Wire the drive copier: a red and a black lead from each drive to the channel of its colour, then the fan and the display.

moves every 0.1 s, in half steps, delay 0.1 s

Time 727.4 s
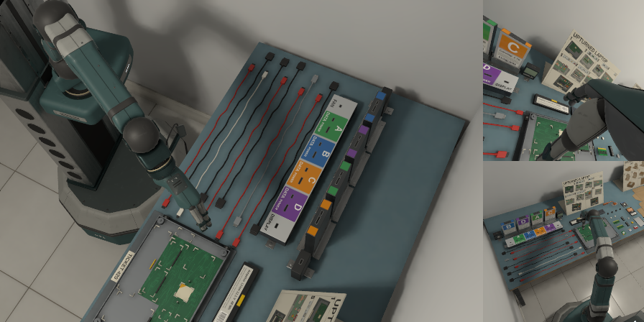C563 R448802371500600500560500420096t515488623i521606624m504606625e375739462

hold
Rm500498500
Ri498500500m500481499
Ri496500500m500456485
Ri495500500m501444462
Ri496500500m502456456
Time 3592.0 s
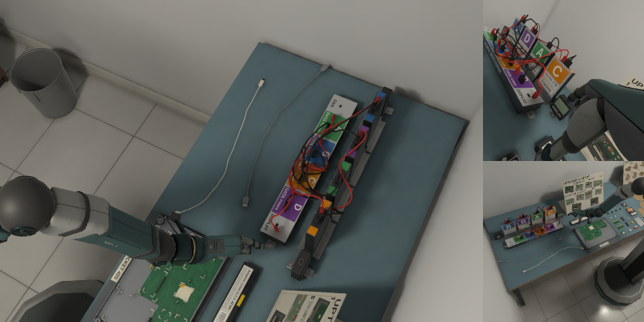C563 R474830353528595512596471501071t516488623i515605624m506543574e392711337

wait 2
Rt500511501i500484502
Ri500482502
Rt500515501i500484501
Rt500512500i500488500
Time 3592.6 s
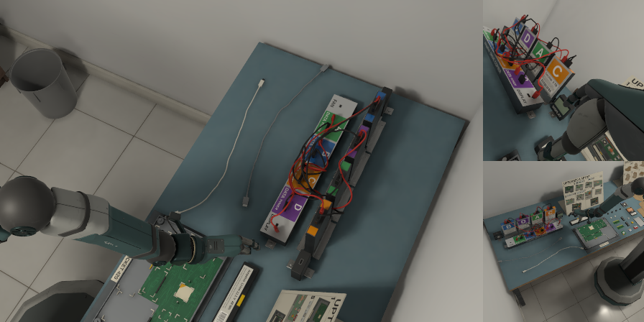C563 R474830353528595512596471501051t516499624i515588626m506543574e392711337

Rt500512500i500489500
Rt500513500i500488500
Rt500512500i500488500
Rt500511500i500488500
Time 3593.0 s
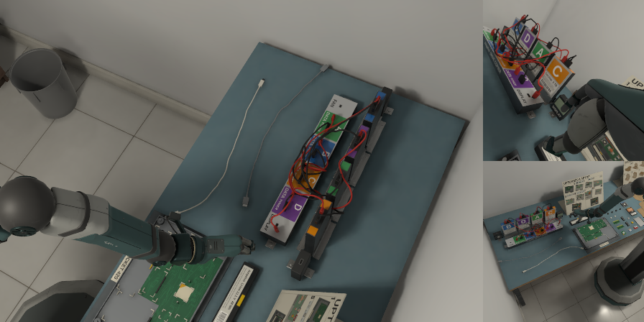C563 R474830353528595512596471501030t515514625i515575626m506543574e392711337

Rt500509500i500495500
Rt500509500i500494500
Rt500500499
Rt500505499i501489498m500500498
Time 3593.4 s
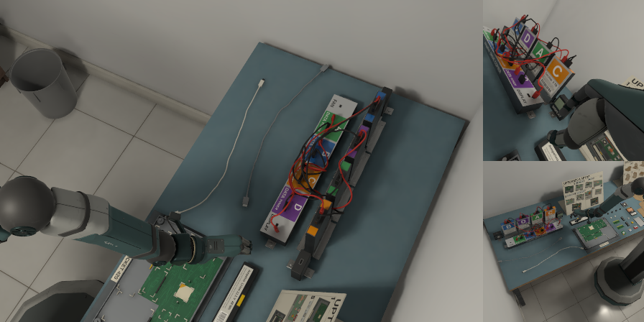C563 R474830353528595512596471501016t516524624i515567626m506543574e392711337

Rt500502500i500498500m500501500
Rt500509499i501493498m500500499
Rt499500501i499504501m500500501
Rt499501500
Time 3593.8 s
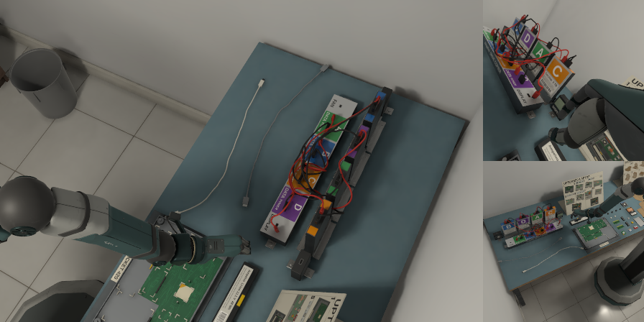C563 R474830353528595512596471501009t515528624i516561624m506544573e392711337

hold
Rt500501500
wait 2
R541512506
R584524512
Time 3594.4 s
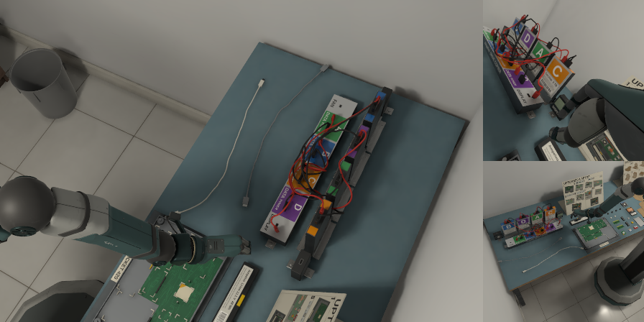C563 R475831353528595512596471501011t515528624i515565626m506544574e392713337

R601530517
R593528521
R569522529499496498500
R543518538499494498500
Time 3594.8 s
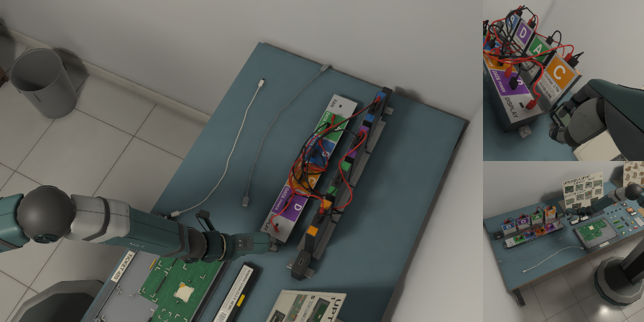C563 R494837357528595513596472502011t515528624i515565626m506544574e397729338

R518516539499494498500
R503512536498494497500
R497504522
hold
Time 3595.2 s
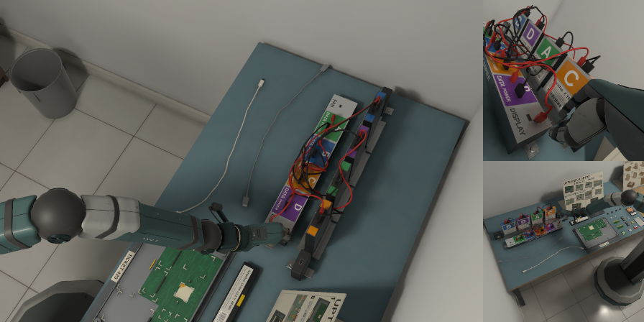C563 R498840364528595513595471507011t515528624i515565626m506544574e397734341

R498500501500500500500
hold
R500502503
R497504512497496500500
R495508522494492502500
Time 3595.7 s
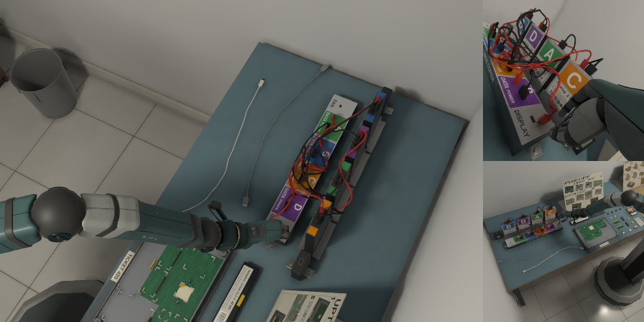C563 R498840365528595513595471508011t515528624i515565626m506544574e397734342

R496512524496492501500
R498512520i500499500
R498506514500498500500t501504499i501495499
Rt500503500i500498500
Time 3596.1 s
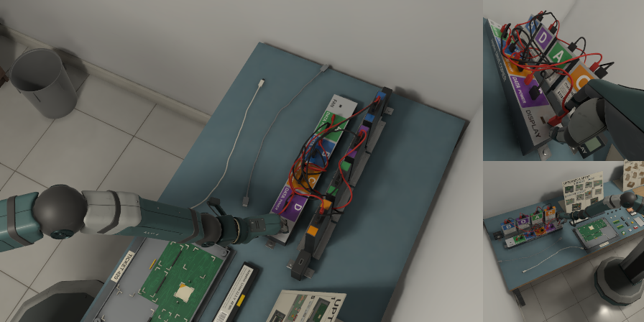C563 R497842370527596511595471512011t515528624i515565626m506544574e397736344

Rt500504499i500496499
R498500501t500502500i500497500
Rt500503500i500496500
Rt500502501i500497501
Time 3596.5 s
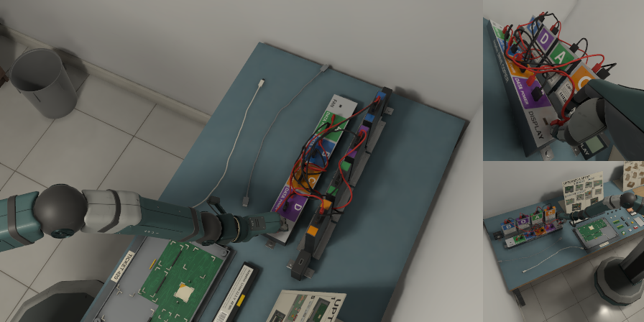C563 R497842370527596512595472513005t515532624i516560625m506544574e397736344

R500500500t500503500i501496500
Rt500503500i501495500
Rt500505500i501494500
Ri500496500
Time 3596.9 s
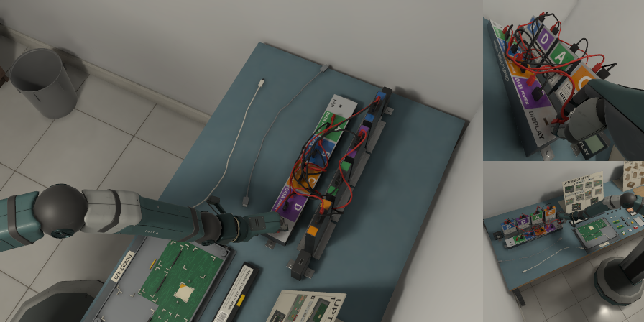C563 R497842370527596512595472513001t515534624i516556626m506544574e397736344

Rt500503499i500496498
Rt500507497i501492496m500500497
Rt501511496i502488495
Ri502489496m500500497
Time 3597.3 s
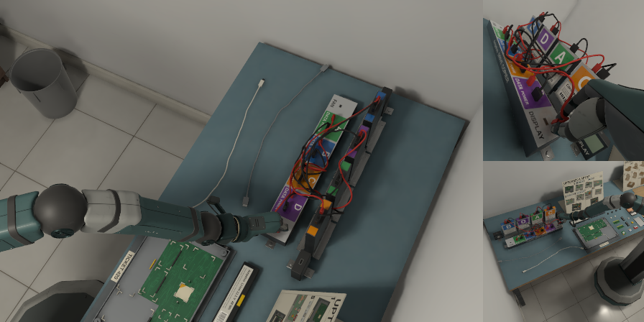C563 R497842370527596512595472513000t515536624i516555625m506544573e397736344

Ri502489496m500500497
Rm500500497
Rm500500497
Rm500500497
hold
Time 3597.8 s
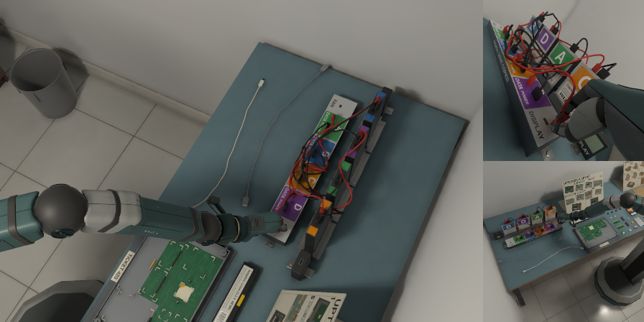C563 R497842370527596512595472513000t515536624i516554625m506544567e397736344

Rm500500497
hold
Rm500500497
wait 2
R500496500m500501499
R500490500
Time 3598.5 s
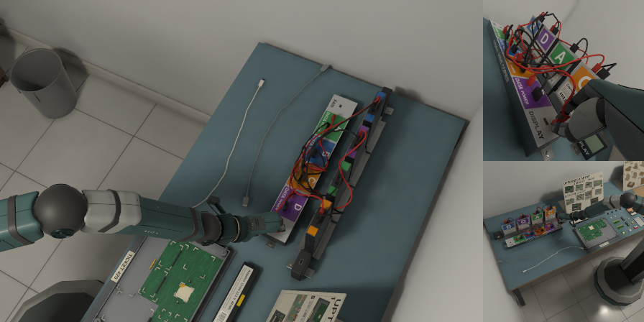C563 R497842370527596512595472513000t515536624i516554625m506544564e397736344

R500488500
R500488500
R500492500
hold
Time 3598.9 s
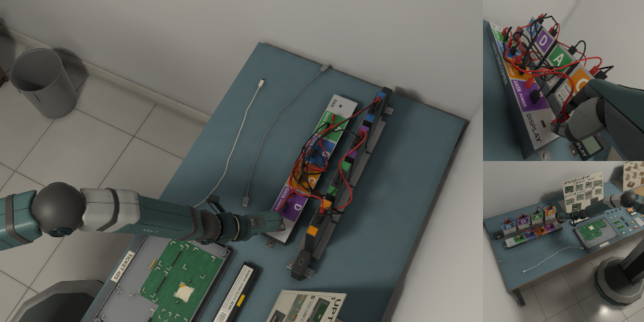C563 R497840370527596512595472513000t515536624i516554625m506545563e397734344

hold
R497488502
R491476505500498500500
R482468509
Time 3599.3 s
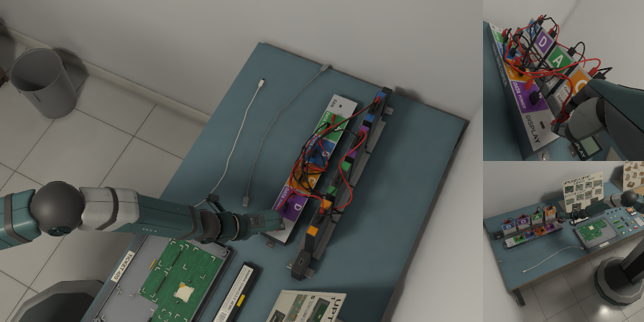C563 R496838370527596512595472513000t515536624i516554625m506545563e396731344

R474466516
R461464521503498500500
R447466527503496500500
R434466529503496500500
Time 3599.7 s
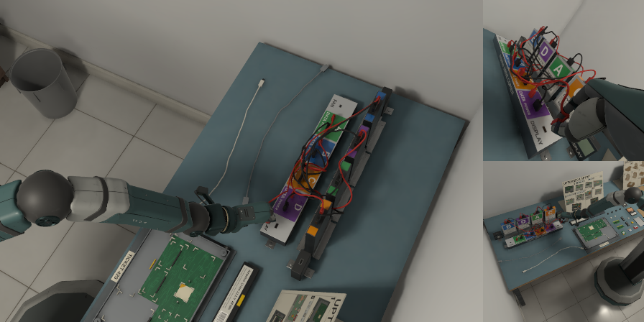C563 R488830375527595514595471515000t515536624i516554625m506545563e393720346

R433470528502496503500
R457482516
R485494507
R500500503500500500500
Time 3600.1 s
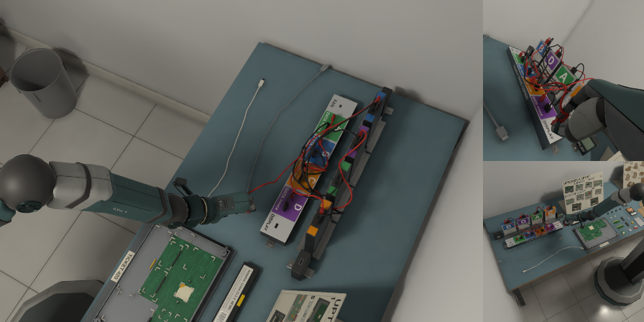C563 R478826378526595515595472516000t515536624i516554625m506545563e390712348

hold
hold
hold
R493492508495496504500
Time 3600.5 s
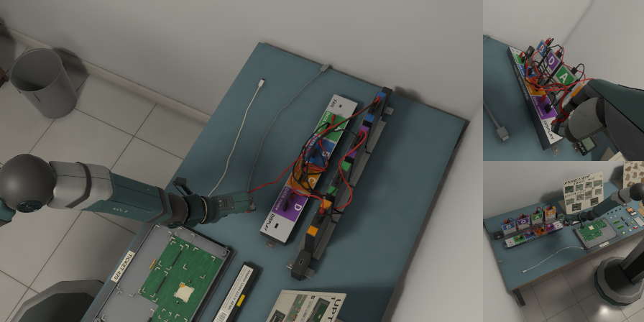C563 R478826378526595515595472516000t515536624i516554625m506545563e390712348

R486484514492492509500
R475478520489490512500
R467478523487488516500
R464482526485486517500
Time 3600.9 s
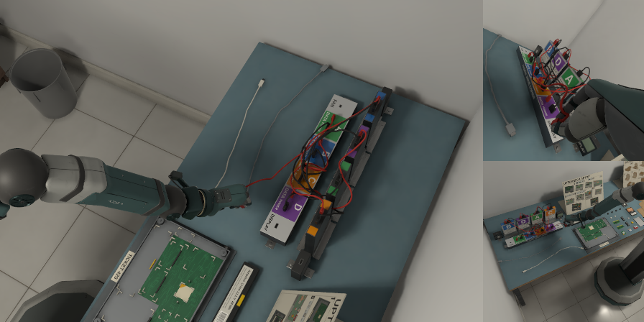C563 R473822382517598510595481525000t515536624i516554625m506545563e387707350

R462490530485484520500
R459502532485484522500
R462508533486486521500
R475510520493492513500
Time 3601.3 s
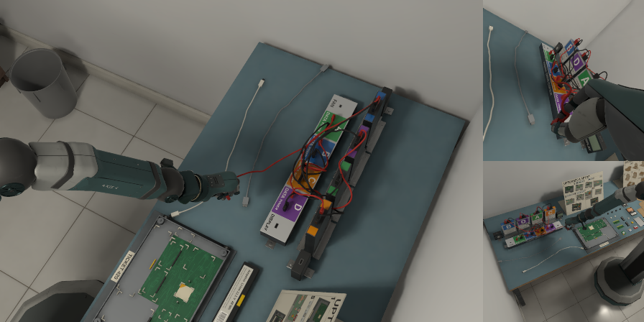C563 R465822388502600500593498537000t515536624i516554625m506545563e384704353

R489504509
Rt502511497
hold
hold
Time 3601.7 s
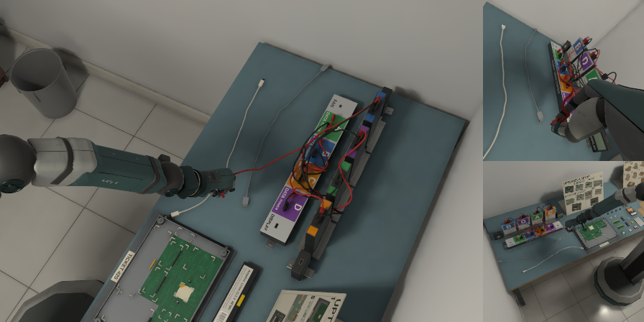C563 R463823389500600499593501538000t516537624i516555625m506545563e384704354

hold
B504500500
B515500499
B529500499
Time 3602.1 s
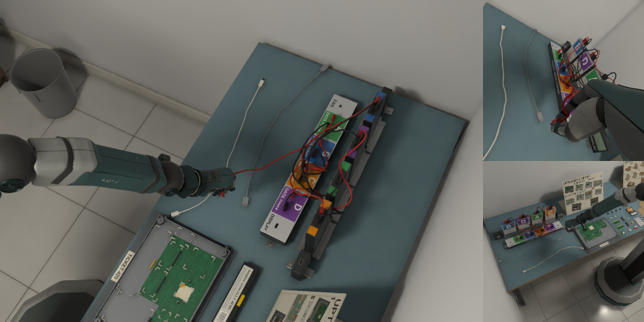C563 R464822390500600499593500537000t516537624i516555625m506545563e385704356

R504504505 B543500498
B553500498
B559500497
B561500497
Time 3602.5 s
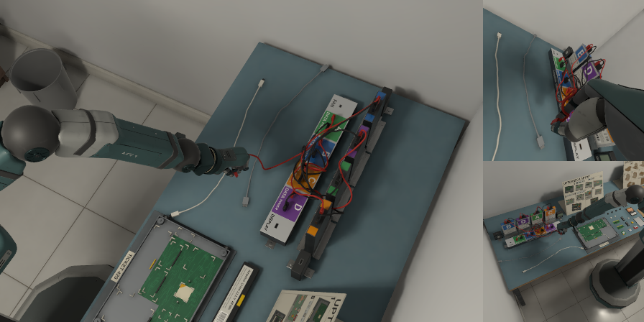C563 R475823408500600499593501537000t516537624i516555625m506545563e395704374

B560500497
B554500498
B543500498
B530500499
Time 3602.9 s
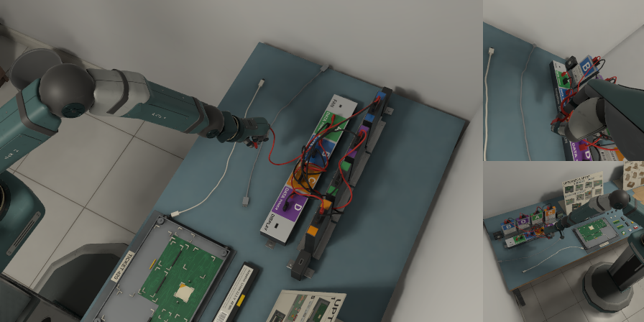C563 R487823428500600499593501536000t516537624i516555625m506545563e407704393

B516500499
hold
hold
hold
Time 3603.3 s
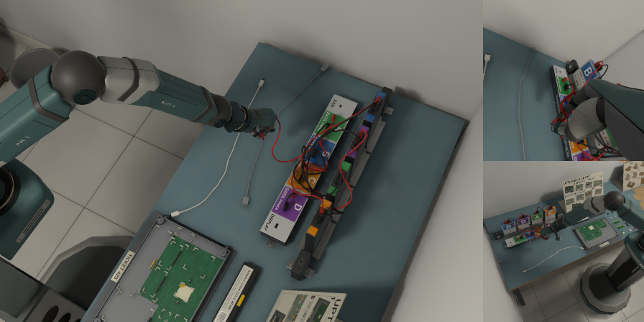C563 R489823430500600499593501536000t516537624i516555625m506545563e409704396

hold
R500500500
R493496488
R485492476500502500500
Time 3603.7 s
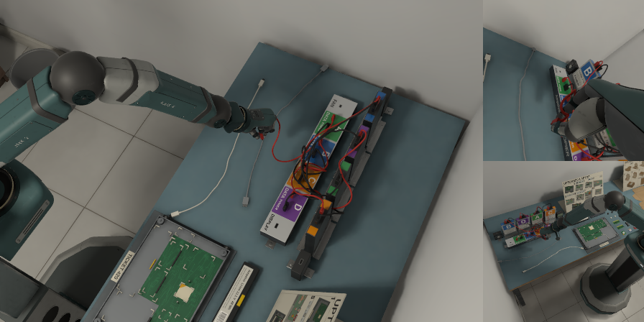C563 R489822430500600499593501536000t516537624i516555625m506545563e409703396

R478492464500502500500
R473490455497504500500
R463488439497506500500
R457488429500508500500
